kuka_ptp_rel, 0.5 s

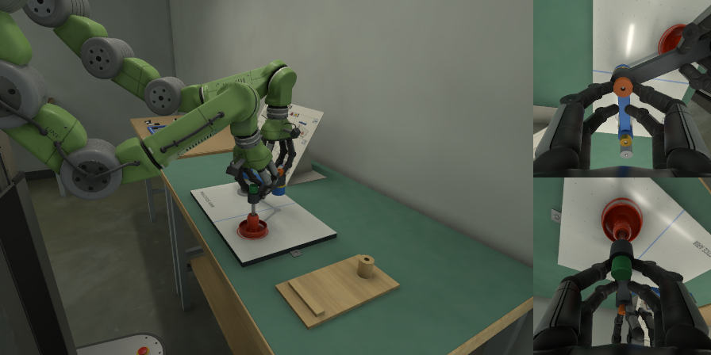R joints -6 -2 25 95 150 123 16, 532 -95 132, 28 25 -93, -66 75 0, 19, tips 19 -17 147, 18 18 147, -18 15 146, -18 -14 146. L joints -21 42 3 61 129 135 167, 607 -3 147, 0 1 -100, -96 -28 0, 20, tips 18 19 146, 18 -17 146, -18 -11 144, -18 12 144. Torso joints 829. Base. Camera 311 -795 461, 30 88 -38, 95 -31 2

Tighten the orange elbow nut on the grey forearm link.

R: GRIP(4.3)
L: PTP_REL {A1 0.32, A2 2.30, A3 1.00, A4 -5.96, A5 3.11, A6 -4.69, A7 -36.61}
L: GRIP(4.1)
L: SET_thumb({thumb_x 0.1, thumb_y -5.9, thumb_z -2.7})
L: SET_index({index_x 0.0, index_y 6.8, index_z -3.9})
L: SET_middle({middle_x 0.0, middle_y 5.1, middle_z -2.5})
L: SET_ring({ring_x 0.0, ring_y -5.2, ring_z -2.5})
